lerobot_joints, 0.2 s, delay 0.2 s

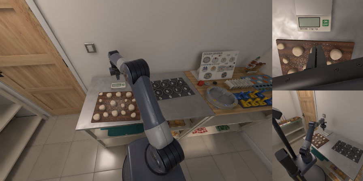R joints -18 55 44 -1 76 6, 663 190 172, 10 2 -99, 20 -98 0, 1. Torso joints 543. Base. Head -10 48. Camera 19 140 707, 66 -12 -74, -18 -98 0
{"j1.pos": -17.7, "j2.pos": 54.5, "j3.pos": 43.8, "j4.pos": -0.8, "j5.pos": 75.6, "j6.pos": 6.0, "grip.pos": 1, "t1.pos": 542.7, "forward.pos": 0.0, "left.pos": 0.0, "turn_left.pos": 0.0, "pan.pos": -10.1, "tilt.pos": 48.1}

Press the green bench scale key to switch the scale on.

{"j1.pos": -14.8, "j2.pos": 67.8, "j3.pos": 30.4, "j4.pos": -0.3, "j5.pos": 73.9, "j6.pos": 1.0, "grip.pos": 0, "t1.pos": 542.7, "forward.pos": 0.0, "left.pos": 0.0, "turn_left.pos": 0.0, "pan.pos": -10.1, "tilt.pos": 48.1}
